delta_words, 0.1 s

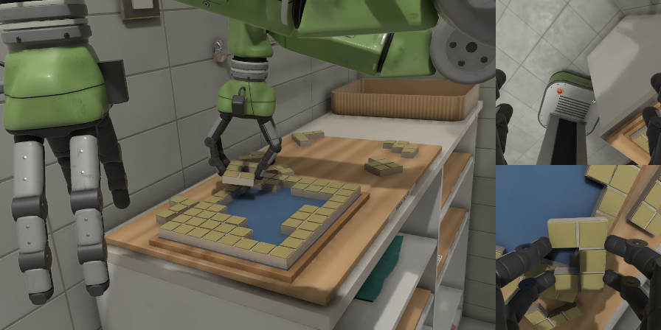R -28 250 752, -15 99 3, -98 -15 14, 46, tips 18 -31 146, 18 31 146, -18 31 146, -18 -30 146. L -144 162 347, 0 100 0, -14 0 99, 126, tips 18 74 147, 18 -74 147, -18 -74 147, -18 74 147. Base. Camera 330, -2 31 95, 100 8 0

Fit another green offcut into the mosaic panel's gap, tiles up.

R right 11 down 6 near 14 cw 17 tipleft 2 close 15t500514496i500478494m500480495r500521494 L right 0 B500500500
